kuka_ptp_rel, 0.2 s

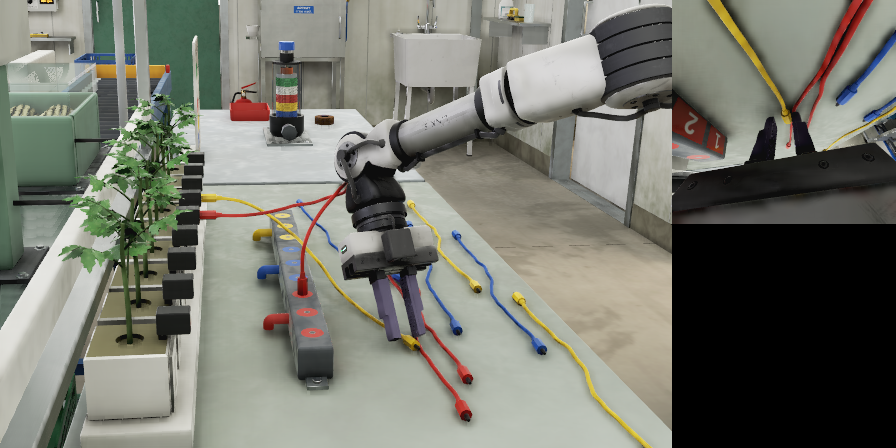R joints -26 102 115 95 93 96 23, 748 -20 23, -1 58 -82, -100 -1 0, 22. Torso joints 672. Base. Camera 1168 811 432, -35 -89 -29, -93 36 2

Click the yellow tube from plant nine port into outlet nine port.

PTP_REL {A1 0.76, A2 -0.28, A3 0.08, A4 -1.71, A5 0.03, A6 0.02, A7 0.93}
